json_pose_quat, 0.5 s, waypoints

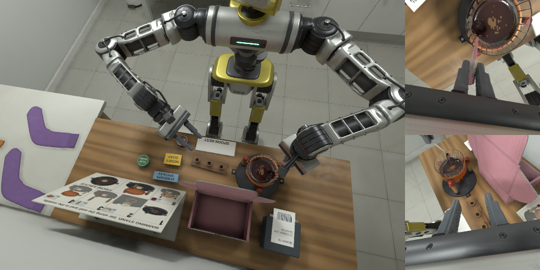R 438 -120 248, 29 73 -61, 93 -37 0, 42. L 434 204 204, -3 3 -100, -74 -67 0, 12. Base. Camera 675 0 889, -38 -14 -91, -21 98 -6
{"right": {"position": [0.438, -0.120, 0.248], "rotation": [0.247, -0.744, -0.503, -0.364], "gripper": 0.042}, "left": {"position": [0.434, 0.204, 0.204], "rotation": [0.009, -0.913, 0.407, 0.022], "gripper": 0.012}, "base": [0.000, 0.000, 0.000]}

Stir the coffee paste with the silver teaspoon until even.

{"left": {"position": [0.381, 0.179, 0.203], "gripper": 0.000}}
